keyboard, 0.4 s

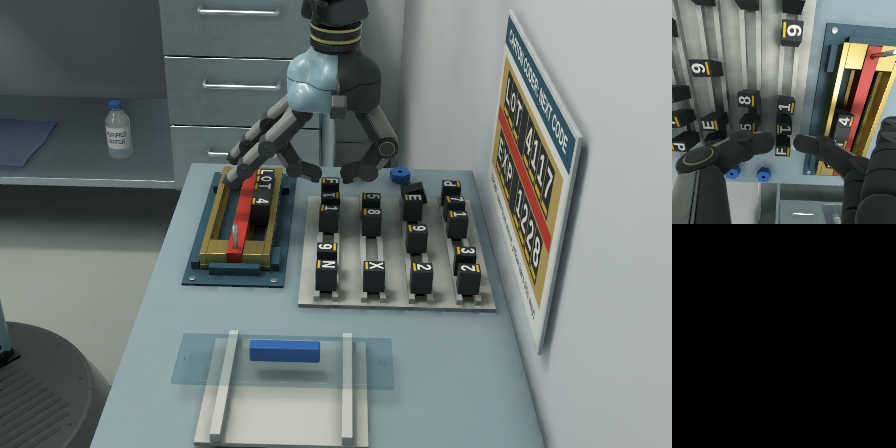R 4 505 945, -1 100 0, -100 -1 0, 22, tips 0 -24 158, 30 123 159, 0 22 160, -30 125 157. Base. Camera 572, 1 52 85, 100 -2 0

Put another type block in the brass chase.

> f9 s1 q1 index 0 -1 0
